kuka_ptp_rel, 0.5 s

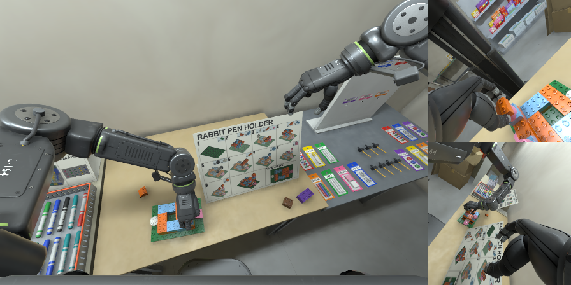R joints 94 65 -76 105 122 -79 -44, 447 -219 422, 0 0 -100, 6 100 0, 51, tips 13 8 105, 20 71 105, 6 71 105, -8 34 55, -18 33 50. L joints 83 30 -121 112 112 -62 -102, 283 89 121, 1 1 -100, 99 17 1, 25, tips 12 -19 104, 20 -57 105, 5 -57 104, -9 -36 47, -18 -35 43. Torso joints 817. Base. Head 0 52. Camera 127 -1 700, 62 0 -78, 0 -100 0

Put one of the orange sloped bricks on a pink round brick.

R: PTP_REL {A1 0.06, A2 0.18, A3 0.06, A4 0.30, A5 0.03, A6 0.03, A7 0.13}
R: GRIP(51.5)
L: PTP_REL {A1 1.00, A2 0.68, A3 0.50, A4 1.61, A5 0.22, A6 -0.51, A7 0.95}
L: GRIP(29.2)
L: SET_thumb({thumb_x -2.9, thumb_y 32.0, thumb_z 11.2})
L: SET_index({index_x 1.0, index_y -15.0, index_z 3.8})
L: SET_middle({middle_x -0.2, middle_y -15.3, middle_z 5.3})
